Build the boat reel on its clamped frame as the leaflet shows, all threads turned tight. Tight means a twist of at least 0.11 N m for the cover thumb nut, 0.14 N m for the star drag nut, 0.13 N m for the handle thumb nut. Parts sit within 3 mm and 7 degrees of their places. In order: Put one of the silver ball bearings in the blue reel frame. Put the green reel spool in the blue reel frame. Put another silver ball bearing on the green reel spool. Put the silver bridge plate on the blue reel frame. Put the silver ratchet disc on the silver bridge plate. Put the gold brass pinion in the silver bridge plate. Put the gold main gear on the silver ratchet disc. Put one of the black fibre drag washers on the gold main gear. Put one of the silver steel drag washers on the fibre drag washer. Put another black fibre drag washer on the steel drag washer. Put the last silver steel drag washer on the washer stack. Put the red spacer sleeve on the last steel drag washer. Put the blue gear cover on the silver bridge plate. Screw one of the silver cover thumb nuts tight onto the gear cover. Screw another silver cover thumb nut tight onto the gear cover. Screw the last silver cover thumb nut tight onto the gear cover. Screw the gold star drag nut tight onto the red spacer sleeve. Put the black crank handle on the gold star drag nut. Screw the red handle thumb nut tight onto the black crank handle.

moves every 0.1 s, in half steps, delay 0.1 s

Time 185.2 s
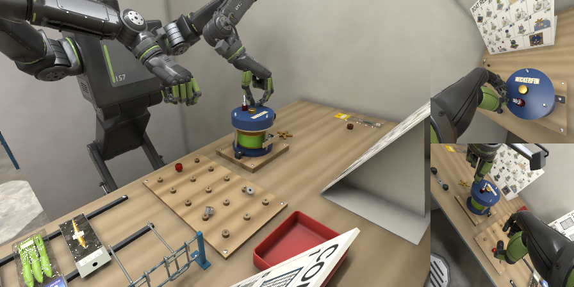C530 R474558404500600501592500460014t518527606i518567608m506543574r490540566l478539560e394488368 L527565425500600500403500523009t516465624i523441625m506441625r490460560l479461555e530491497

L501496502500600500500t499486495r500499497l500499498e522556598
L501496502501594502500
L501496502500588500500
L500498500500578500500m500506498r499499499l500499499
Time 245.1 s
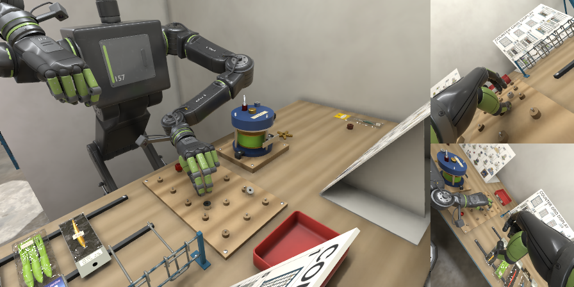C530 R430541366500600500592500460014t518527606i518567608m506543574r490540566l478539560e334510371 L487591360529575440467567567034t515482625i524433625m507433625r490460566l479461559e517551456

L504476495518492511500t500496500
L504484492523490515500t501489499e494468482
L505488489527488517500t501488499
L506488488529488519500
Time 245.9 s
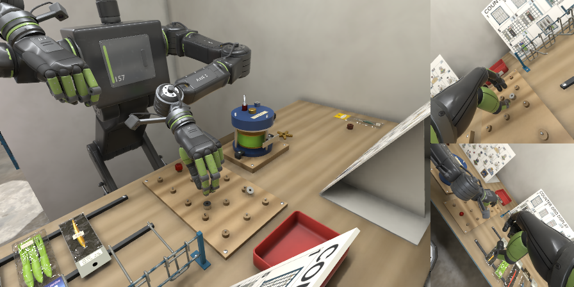C530 R430541366500600500592500460014t518527606i518567608m506543574r490540566l478539560e334510371 L489587356515596475444529578026t515473625i524433625m507433625r490460566l479461559e514541450

L506492491527488517500e473476473
L506492491525488517500
L505494494519492513500
L505494496514496509500
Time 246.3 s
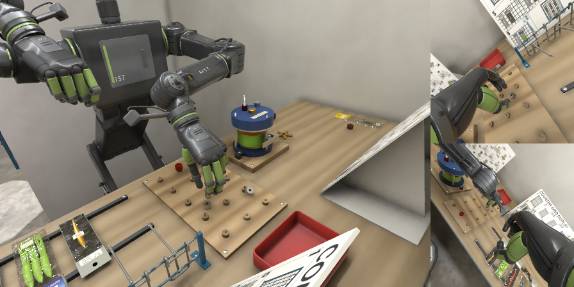C530 R430541366500600500592500460014t518527606i518567608m506543574r490540566l478539560e334510371 L489586354503600496435505576026t515473625i524433625m507433625r490460566l479461559e509537444

L502496499
hold
hold
hold
L501498504500498500500
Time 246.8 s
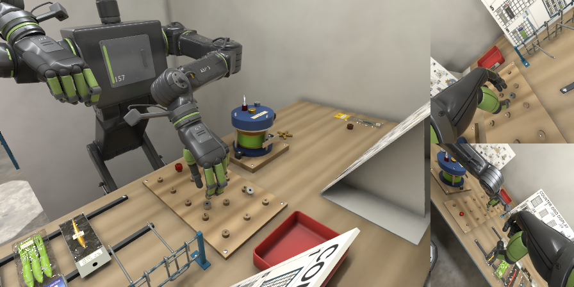C530 R430541366500600500592500460014t518527606i518567608m506543574r490540566l478539560e334510371 L489585354500600500434500576026t515473625i524433625m507433625r490460566l479461559e506536443

hold
hold
hold
L498496501e496476495
Le498452497
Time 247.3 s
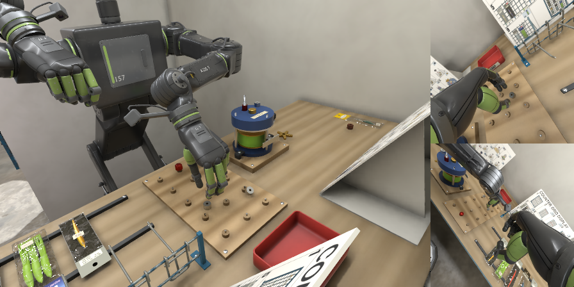C530 R430541366500600500592500460014t518527606i518567608m506543574r490540566l478539560e334510371 L489585354500600500434500575026t515473625i524433625m507433625r490460566l479461559e506536443

Re498496501 Le496442495
L500498503500502500500e491444494
Le486444495
Le481442494
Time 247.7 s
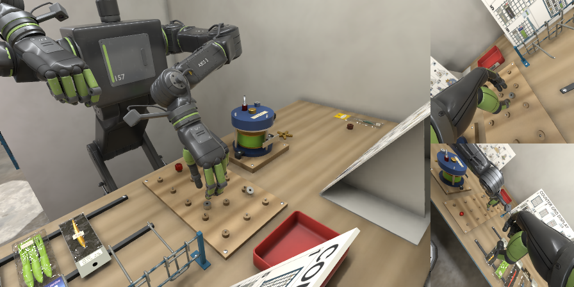C530 R430542366500600500592500460014t518527606i518567608m506543574r490540566l478539560e334509371 L489586354500600500434500575026t515473625i524433625m507433625r490460566l479461559e505525442

Le475444493
Le473450493
hold
hold
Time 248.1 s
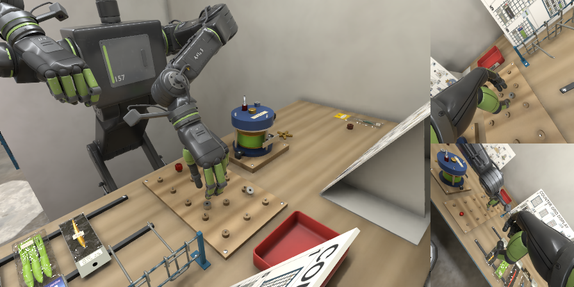C530 R430541366500600500592500460014t518527606i518567608m506543574r490540566l478539560e334510371 L489586354500600500434500575026t515473625i524433625m507433625r490460566l479461559e501513440

hold
hold
L501504502500494500500
L500512500498488501500
